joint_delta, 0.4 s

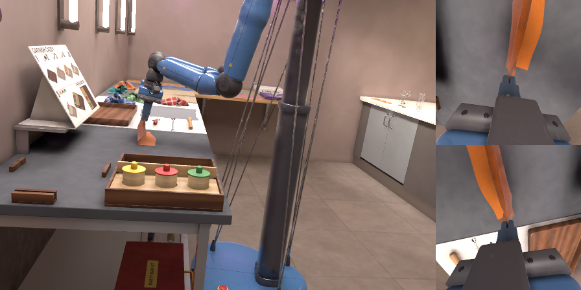R joints -11 9 94 0 -93 -92, 523 -130 968, 16 3 -99, 96 22 17, 2. L joints -23 7 97 -6 -96 -55, 479 67 966, 16 4 -99, -96 -21 -17, 2. Torso joints 840. Base. Camera 124 1554 1286, 3 -97 -26, -99 -6 10

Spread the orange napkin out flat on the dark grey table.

R500503576499472513501 L497511566468467476501 B500500500
